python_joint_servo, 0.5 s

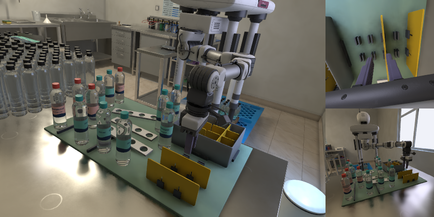R joints -79 92 88 75 -92 -92 77, 702 403 126, 0 0 -100, 96 28 0, 28. Torso joints 617. Base. Camera 1187 700 513, -67 -60 -43, -70 71 11
arm.servo_j([-1.374, 1.613, 1.541, 1.308, -1.607, -1.607, 1.348])
arm.gripper.move(0.028)
torso.move(0.617)
base.move(0.000, 0.000, 0.000)

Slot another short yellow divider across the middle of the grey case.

arm.servo_j([-1.332, 1.616, 1.557, 1.259, -1.608, -1.591, 1.454])
